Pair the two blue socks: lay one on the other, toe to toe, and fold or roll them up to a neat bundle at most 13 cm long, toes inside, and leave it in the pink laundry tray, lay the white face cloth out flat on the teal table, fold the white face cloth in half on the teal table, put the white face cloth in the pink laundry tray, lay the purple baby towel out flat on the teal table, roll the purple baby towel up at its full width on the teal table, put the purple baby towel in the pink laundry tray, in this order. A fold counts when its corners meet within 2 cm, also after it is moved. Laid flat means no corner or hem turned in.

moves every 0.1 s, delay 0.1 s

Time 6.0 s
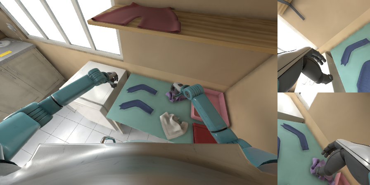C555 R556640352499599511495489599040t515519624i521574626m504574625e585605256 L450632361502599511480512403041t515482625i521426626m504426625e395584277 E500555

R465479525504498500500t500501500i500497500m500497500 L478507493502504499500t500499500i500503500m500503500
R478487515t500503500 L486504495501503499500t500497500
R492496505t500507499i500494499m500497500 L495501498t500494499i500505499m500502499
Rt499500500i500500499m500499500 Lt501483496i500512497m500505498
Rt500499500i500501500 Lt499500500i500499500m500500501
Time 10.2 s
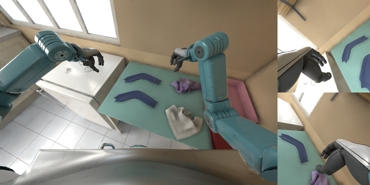C555 R546584351499599514493486599033t515523624i521571625m504571625e579592281 L443584351504599513476514404033t514477624i521429625m504429625e382564278 E500555

Le500504503
hold
L500501500
hold
hold
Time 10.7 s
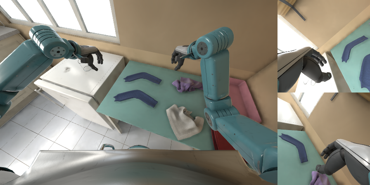C555 R546581350499599514493486599033t515523624i521571625m504571625e579590282 L443581351504599513476514404033t514477624i521429625m504429625e382563278 E500555

hold
R500503501e499504501 L500503500e501506501
R500510501e499511502 L500510500e503517502
R500518501e500519503 L500518501e504527503
R500524501e500524502 L500524501e504532503
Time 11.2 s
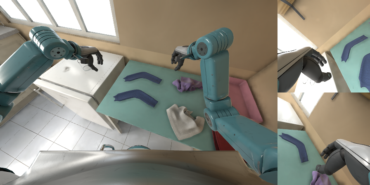C555 R546582349499599514493486599033t515523624i521571625m504571625e579590281 L443582349504599513476514404033t514477624i521429625m504429625e383564277 E500555

R500528500499500500500e500527500 L500528501e504534502
R500526500e500525501 L500525500e503531502
R500521500e500523503 L500521500e502528503
R500519500e500523503 L500520500e502527504
R500519500e500523504 L500520500e502527504
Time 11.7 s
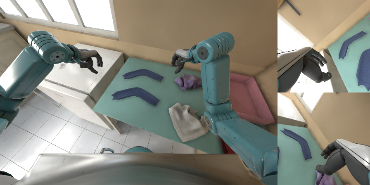C555 R546583346499599513493487599033t515523624i521571625m504571625e578593278 L443583346504599513476514404033t514477624i521429625m504429625e384570275 E500555

R500514499501500500500e500520507 L500514499e502525506
Re500512506 Le503517505
hold
hold
hold
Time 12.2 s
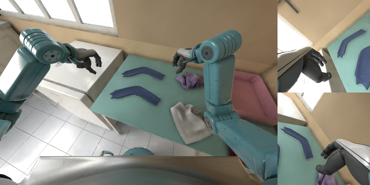C555 R546580343499599514493486599033t515523624i521571625m504571625e578592279 L443581343504599513476514404033t514477624i521429625m504429625e385572274 E500555

hold
R496514511499501500500t500498500i500501500m500501500 L512514513499499501500t501501500i500499500m500499500
R492527521498502500500 L524527524499498501500
R491533525498502500500 L529533530498498501500
R491533525498502500500 L528532530498498500500
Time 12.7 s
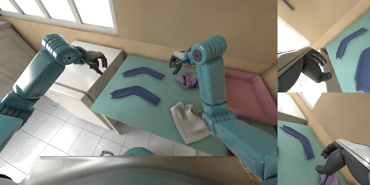C555 R544590350500599512495488599036t515521624i521572625m504572625e576594277 L451590351502599511478511403035t515478624i521428625m504428625e394576280 E500555

R490532524498502500500 L528531529499498500500
R491532524498502500500 L529532529499498501500
R491532525 L529533529499497501500
R491532525499501500500e494497506 L528532529499497500500
R491531525498502500500e497493509 L528531529499498500500
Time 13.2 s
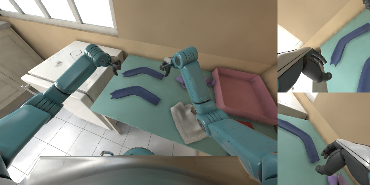C555 R539607364500600508498492600036t515521624i521572625m504572625e571594279 L467607367501600508482508402035t515478624i521428625m504428625e413580288 E500555

R491531524498502500500e498490511 L528532529498498500500
R492530520499502500500e498491510 L524531525499498500500
R494528516e497494506 L518528518500499501500
R496524509500501501500e500497503 L510525510500499500500
R499520503e504499500 L503521504
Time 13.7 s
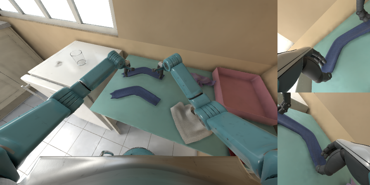C555 R535622373500600505501495600036t515521624i521572625m504572625e570590284 L478622378500600505485505401035t515478624i521428625m504428625e429580293 E500555

R501512500e505500499 L500513501
R500504500
hold
R500500500
L500501500
R500502500 L500502500
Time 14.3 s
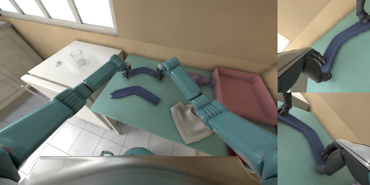C555 R535625373500600505501495600036t515521624i521572625m504572625e571590283 L478626378501600505485505401035t515478624i521428625m504428625e430581293 E500555

R500503500t500502500i500497500m500497500 L500503500t500498500i500503500m500503500
R500502501t500504500i500495500m500495500 L500502501t500496500i500505500m500505500
R500502502i500495500m500495500 L500502502
R500502504t500504500i500495500m500495500 L500502503i500505500m500505500
R501502504t500504500i500495500m500495500 L500502504t500496500i500505500m500505500
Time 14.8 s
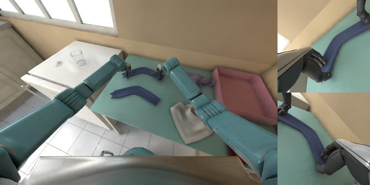C555 R535626374500600505501495600028t515524624i521567625m504567625e570589284 L478626379501600505485505401028t515476624i521433625m504433625e431580293 E500555

R501503503i500495500m500495500 L500502504i500505500m500505500
R500503503t500504500i500495500m500495500 L500502504t500496500i500505500m500505500
R500504504t500504500i500495500m500495500 L500503504t500496500i500505500m500505500
R500504504t500504500i500495500m500495500 L500503504t500496500i500505500m500505500
R500504503t500505500i500495500m500495500 L500504503t500495500i500505500m500505500
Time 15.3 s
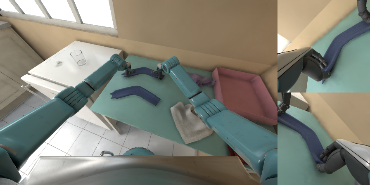C555 R535626376500600505501495600017t515527624i521559626m504559625e569588285 L478626381501600505485505401016t515472624i521440626m504440625e432579294 E500555

Rt500505500i500495500m500495500 L500504503t500495500i500505500m500505500
R501504502t500506500i500494500m500495500 Lt500495500i500506500m500505500
Rt500506500i500494500m500495500 Lt500495500i500506500m500505500
Rt500506500i500494500m500495500 Lt500494500i500506500m500505500
R500505500t500506500i500494499m500495500 Lt500494500i500506499m500505500
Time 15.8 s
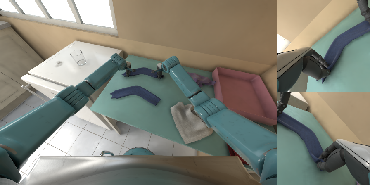C555 R535626377500600505501495600004t515533625i521552626m504552625e569588286 L478626381501600505485505401004t515467625i521448626m504448625e433579295 E500555

Rt500507500m500495500 Lt500494500i500505499m500505500
Rt500507500i500497499 L499505500t500493500m500504500
Rt500509499 L499505501500500501500t500492499i500503499
R501505500t500510499 Lt500492498i499504499m500502499
Rt500509498i500498499 Lt501484494i499509496m500505497
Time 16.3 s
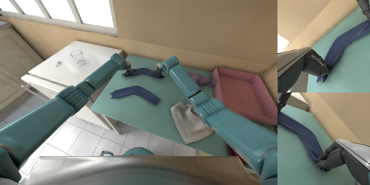C555 R535626377500600505501495600000t515535626i522550625m504548626e569588286 L478626382501600506485506401000t515464626i522451625m504452626e433579295 E500555

Rt501515495i499493497m500495497 Lt502477491i498514494m501508496
Rt502522492i498488495m501493496 Lt502475490i498516493
Rt502526489i498485493m501491495 Lt502476491
Rt502525490 L499505500
hold
